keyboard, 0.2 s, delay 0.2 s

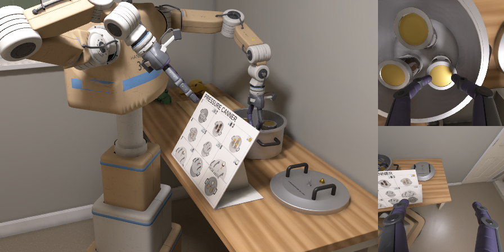R 2 334 980, 67 74 6, 18 -8 -98, 126, tips 0 -74 146, 0 74 147. L 281 676 1535, 1 100 -1, 32 -1 -95, 38, tips 0 29 145, 0 -26 146. Base. Camera 801, 1 40 91, 100 -1 0

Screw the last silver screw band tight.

L> f1 z7 thumb 0 1 0 index 0 -4 0
